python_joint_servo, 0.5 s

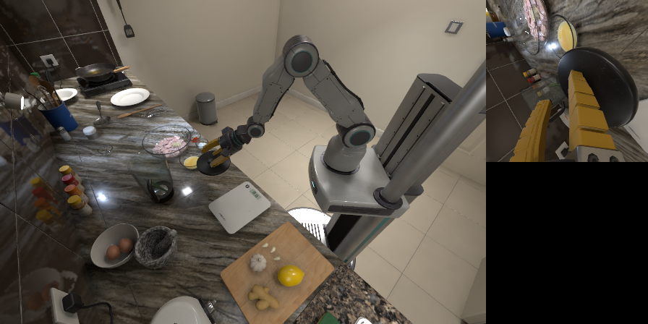R joints -2 39 123 -32 91, 599 23 158, 76 3 -65, -65 -2 -76, 56. Torso joints 590. Camera 399 635 754, 7 -70 -71, -100 -9 -1
arm.servo_j([-0.042, 0.682, 2.152, -0.562, 1.581])
arm.gripper.move(0.056)
torso.move(0.590)

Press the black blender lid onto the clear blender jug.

arm.servo_j([-0.079, 0.560, 1.842, -0.136, 1.582])
arm.gripper.move(0.017)
